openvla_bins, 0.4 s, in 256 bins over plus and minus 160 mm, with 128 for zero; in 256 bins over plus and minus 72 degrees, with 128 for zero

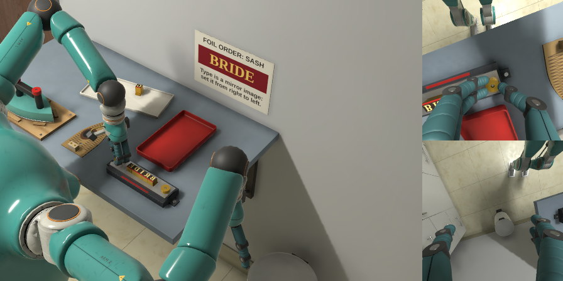R 28 216 1212, -3 73 68, -60 -56 57, 126, tips 0 -75 146, 12 74 147, -12 74 147. L -272 47 1622, -4 73 68, -52 -60 61, 15, tips 0 17 146, 12 -14 147, -12 -15 146. Base. Camera 1207, 3 -73 -68

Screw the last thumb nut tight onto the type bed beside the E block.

128 128 128 128 128 128 255 128 128 128 128 128 128 128 128 128 128 127 131 128 124 124 0 128 122 126 128 130 126 128 127 127 128 128 128
